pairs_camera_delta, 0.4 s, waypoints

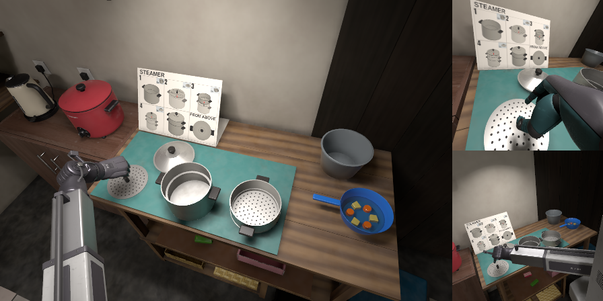R -419 73 1004, -16 31 94, 84 -45 29, 14, tips 15 24 122, 15 70 123, 6 36 87, -9 32 78, -18 32 70. Base. Camera 889, -7 -64 -77

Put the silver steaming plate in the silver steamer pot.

position x=+0 y=+23 z=+25 rotation rx=-0.4 ry=+0.3 rz=-0.2 grip=+1 thumb thumb_x=+0 thumb_y=-1 thumb_z=+0 index index_x=-1 index_y=+0 index_z=+0 middle middle_x=+0 middle_y=+1 middle_z=-1 ring ring_x=+0 ring_y=-1 ring_z=-1 little little_x=+0 little_y=+1 little_z=+1
